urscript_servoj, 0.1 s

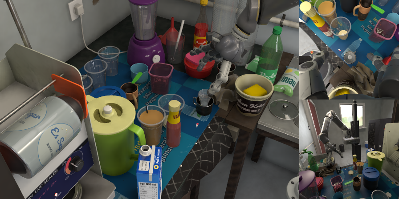R joints -33 42 25 96 9 50 -17, 318 559 170, -37 37 -85, 76 65 -4, 118, tips 0 -74 176, 30 125 157, 0 67 178, -30 122 160. Torso joints 776. Camera -545 220 900, 61 41 -67, 54 -84 -3
servoj([-0.5768, 0.7308, 0.4412, 1.6770, 0.1567, 0.8675, -0.3014])
rq_move(58)
set_thumb([0.000, -0.074, 0.176])
set_index([0.030, 0.125, 0.157])
set_middle([0.000, 0.067, 0.178])
set_ring([-0.030, 0.122, 0.160])
set_torso([0.776])

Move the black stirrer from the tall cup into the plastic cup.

servoj([-0.6609, 0.6942, 0.3838, 1.6967, 0.1675, 0.8268, -0.1449])
rq_move(88)
set_thumb([0.000, -0.067, 0.175])
set_middle([0.000, 0.054, 0.178])
set_ring([-0.030, 0.125, 0.157])
